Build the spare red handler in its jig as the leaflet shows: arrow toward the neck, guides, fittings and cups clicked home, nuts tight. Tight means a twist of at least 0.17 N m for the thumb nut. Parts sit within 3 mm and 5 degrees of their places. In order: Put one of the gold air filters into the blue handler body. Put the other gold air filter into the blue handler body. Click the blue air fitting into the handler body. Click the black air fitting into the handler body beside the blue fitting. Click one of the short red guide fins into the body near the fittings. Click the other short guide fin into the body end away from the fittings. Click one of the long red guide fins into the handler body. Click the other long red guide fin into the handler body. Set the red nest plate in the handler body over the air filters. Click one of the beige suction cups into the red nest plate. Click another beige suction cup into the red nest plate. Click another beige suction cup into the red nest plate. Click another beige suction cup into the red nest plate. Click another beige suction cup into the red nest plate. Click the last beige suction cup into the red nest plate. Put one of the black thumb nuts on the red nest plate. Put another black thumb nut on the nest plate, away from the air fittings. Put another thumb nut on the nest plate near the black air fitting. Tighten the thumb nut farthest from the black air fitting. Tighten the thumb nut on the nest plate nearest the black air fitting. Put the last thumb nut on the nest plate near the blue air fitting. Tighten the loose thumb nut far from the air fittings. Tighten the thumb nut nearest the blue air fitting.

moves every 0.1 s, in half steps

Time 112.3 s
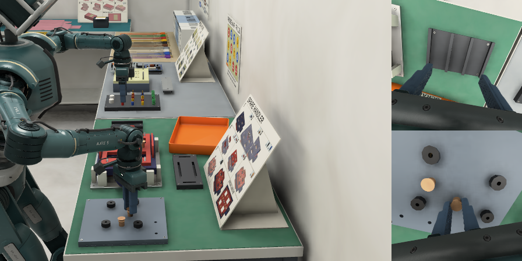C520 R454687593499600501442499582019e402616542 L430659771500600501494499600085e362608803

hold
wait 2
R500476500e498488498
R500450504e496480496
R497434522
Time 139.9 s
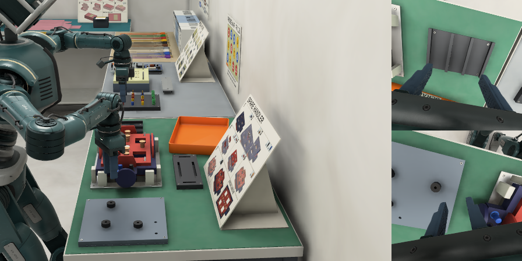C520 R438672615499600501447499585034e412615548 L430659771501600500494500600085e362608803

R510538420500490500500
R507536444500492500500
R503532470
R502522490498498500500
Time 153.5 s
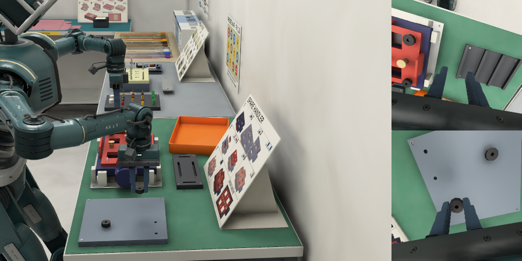C520 R461672597500600499400500491023e406614544 L427657739501600501488499599034e380609801

R498478586500462500500 L491518393498494500500
R498480586500462500500 L491522397498494500500
R500482586500462500500 L491526407500494500500
R500484586500464500500 L494528424500494500500
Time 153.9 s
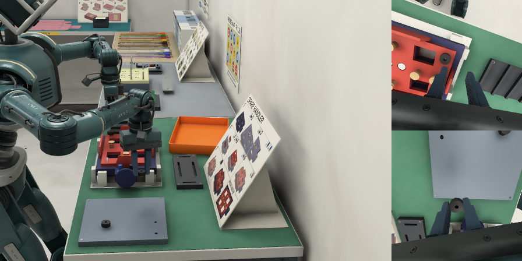C520 R460667616500600499407499462023e419614552 L425662718501600501483499599034e401612791

R498486588500464500500e554496549 L496528452
R498488588502462500500e553496557 L497524476498498500500
R498490588502462500500e551498561
R498494588500462500500e549502564 L500504498
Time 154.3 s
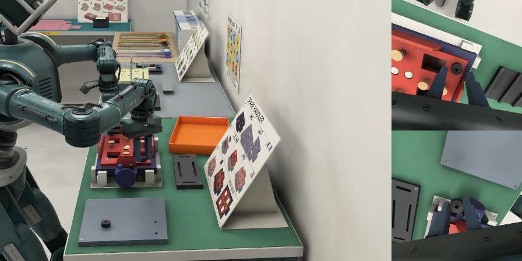C520 R460665635500600499422499438023e430614565 L425666713501600500482500598034e408615786

R500498586500464500500e545500566
R500502588500464500500
R498510582500464500500
R498518574500466500500
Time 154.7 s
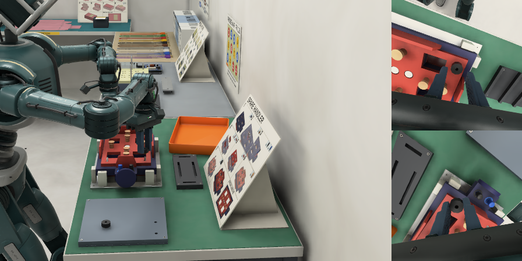C520 R460666653500600499441499419023e440614580 L425666713501600500482500598034e408615786

R500522550502474498500
R501522526502484498500
R500514508
R500506500500498500500
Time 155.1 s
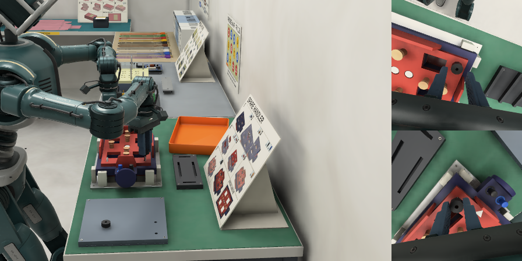C520 R460670658501600499450500413023e442617586 L425666713501600500482500598034e408615786

hold
hold
R498500500 L500516500
R498502500 L500530500500498502500
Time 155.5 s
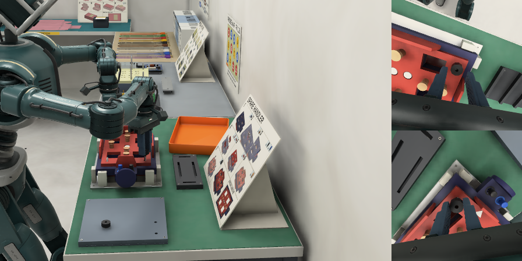C520 R460670658501600499450500413023e442617586 L425669713501600500482500598034e407615786

R498504500500500502500 L500532500
R500506500 L500528500
R500510500 L500518500
R500514500 L500506500500500500466
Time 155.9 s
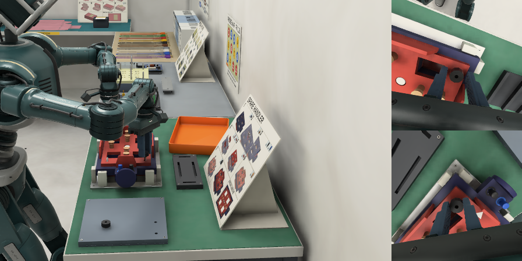C520 R459672658500600499450499413023e442618586 L425674713500600500481500598034e407618786

R500514500 L500500500
R500512500
R500508500
hold
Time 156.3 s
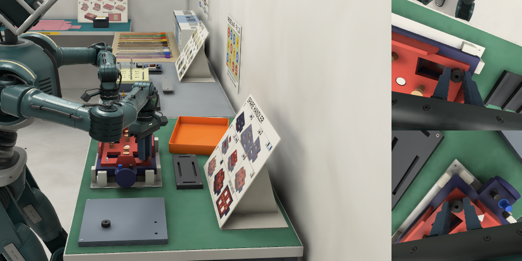C520 R459674658500600500450499413023e442619586 L425674713500600500481500598022e407618786

hold
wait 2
R500500500500546498500 L500500500500546500500
R500500500500592498500e500502500 L500500500500590500500e502488498
R500500500500608500500 L500500500500606500500
